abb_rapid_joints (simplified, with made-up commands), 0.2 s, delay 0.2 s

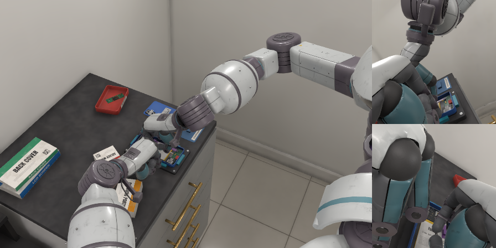R joints 88 37 -79 119 30 -90 83, 678 -41 933, 7 0 -100, 99 -11 6, 0, tips 24 44 133, 27 71 135, 9 55 79. L joints 87 51 -77 103 129 -47 -61, 631 44 965, -8 -44 -89, -4 90 -44, 0, tips 30 -55 100, 26 -60 154, 8 -54 93. Torso joints 478. Base. Camera 218 628 1911, 32 -60 -73, -88 -47 0
T_ROB_R: MoveAbsJ [87.9,37.4,-79.0,118.9,29.8,-90.5,82.9], v10, fine, tool0;
T_ROB_R: g_MoveTo 0.0;
T_ROB_R: Set_thumb [24.2,44.1,133.0];
T_ROB_R: Set_index [27.3,71.1,135.0];
T_ROB_R: Set_middle [8.5,55.5,78.9];
T_ROB_L: MoveAbsJ [87.3,51.3,-76.7,103.0,128.5,-46.5,-61.4], v10, fine, tool0;
T_ROB_L: g_MoveTo 0.0;
T_ROB_L: Set_thumb [30.2,-54.8,99.7];
T_ROB_L: Set_index [25.8,-59.6,153.6];
T_ROB_L: Set_middle [8.0,-54.0,93.3];
Set_torso [478.1];
Set_base [0.0,0.0,0.0];

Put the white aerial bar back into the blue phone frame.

T_ROB_R: MoveAbsJ [87.3,37.3,-79.2,118.7,29.4,-90.4,83.0], v20, fine, tool0;
T_ROB_R: Set_thumb [24.8,48.2,130.8];
T_ROB_R: Set_index [28.0,67.1,132.9];
T_ROB_R: Set_middle [8.6,54.7,79.5];
T_ROB_L: Set_thumb [30.2,-55.1,99.8];
T_ROB_L: Set_index [25.6,-59.6,153.9];
T_ROB_L: Set_middle [8.9,-53.7,93.4];
Set_base [0.0,-0.1,0.0];
